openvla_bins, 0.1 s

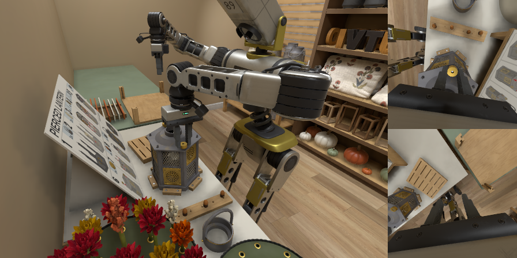R -157 -272 977, 0 88 48, -1 -48 88, 45. L -33 40 647, 0 88 48, -90 21 -39, 23. Base. Camera 546, 0 -88 -48

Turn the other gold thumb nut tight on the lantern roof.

128 128 128 128 128 128 105 128 128 128 128 166 149 33 128 128 128
